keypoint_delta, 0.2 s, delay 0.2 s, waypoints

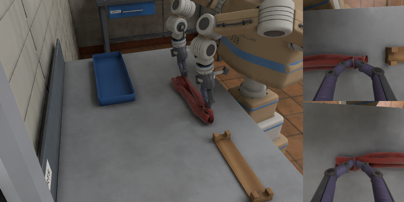R 122 608 1107, 15 99 4, 24 0 -97, 0, tips 0 -7 147, 0 10 147. L 193 609 869, 15 99 4, 23 0 -97, 0, tips 0 9 146, 0 -8 147. Base. Camera 679, -2 56 83, 100 4 0

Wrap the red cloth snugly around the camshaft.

R456507495502499507506500498t500522487i500469482 L466507494505499501506499502t500468479i500543466 B500500500
